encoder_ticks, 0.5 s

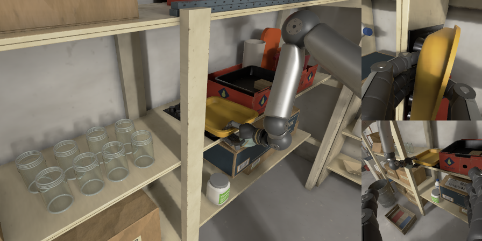R joints 45 45 -18 115 -65 31 165, 484 -58 1260, -1 99 -17, 99 -1 -13, 126, tips 0 -75 145, 23 74 147, 0 74 147, -23 74 147. L joints 126 32 141 133 40 -80 -22, 412 598 1024, 65 67 -35, 21 29 94, 0, tips 0 10 144, 23 -5 145, 0 -6 146, -23 -7 146. Torso joints 785. Camera -403 717 1568, 85 8 -52, 8 -100 -1
2562,2561,1841,3352,1312,2401,3925,126,0,-75,145,23,74,147,0,74,147,-23,74,147,3481,2413,3647,3556,2507,1142,1792,0,0,10,144,23,-5,145,0,-6,146,-23,-7,146,785

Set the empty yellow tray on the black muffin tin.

2562,2561,1841,3352,1312,2402,3924,126,0,-75,145,23,74,147,0,74,147,-23,74,147,3483,2431,3661,3552,2495,1139,1775,0,0,-13,132,23,13,135,0,8,140,-23,10,136,785
